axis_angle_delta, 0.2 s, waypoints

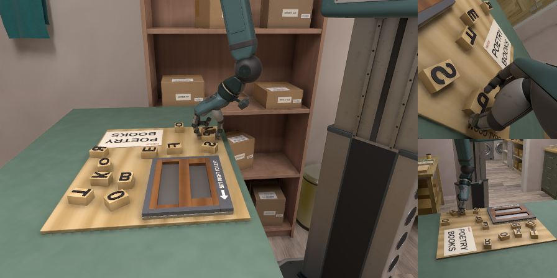R 280 -337 36, -14 -17 -97, 76 -65 0, 29, tips 15 15 125, 15 76 126, 6 44 74. Base. Camera 734 325 359, -52 -76 -39, -82 57 0

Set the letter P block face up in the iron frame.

position: 0.0 0.0 -0.2; rotation: 0.55 -0.19 -0.82 0.4; gripper: 2.3; thumb: 0.0 0.4 0.0; index: 0.0 -0.6 0.0; middle: 0.0 0.0 -0.1
base: 0.0 0.0 0.0
